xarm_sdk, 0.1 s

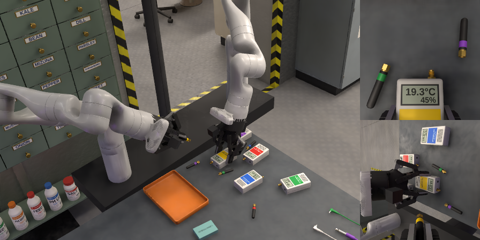R 410 -284 202, 0 72 -69, 0 -69 -72, 8. L 419 -112 28, -2 -35 -94, -100 6 0, 44. Camera 1182 -837 971, -65 47 -60, 65 76 -10
right.set_servo_cartesian([409.8, -284.2, 202.0, -133.6, 0.0, 0.3])
right.set_gripper_position(76)
left.set_servo_cartesian([418.8, -111.9, 27.9, 179.8, -20.5, -93.1])
left.set_gripper_position(441)

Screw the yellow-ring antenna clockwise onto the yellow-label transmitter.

right.set_servo_cartesian([409.8, -283.5, 201.5, -133.6, 0.0, 0.3])
right.set_gripper_position(0)
left.set_servo_cartesian([418.8, -111.9, 30.8, 179.8, -20.6, -93.1])
left.set_gripper_position(337)
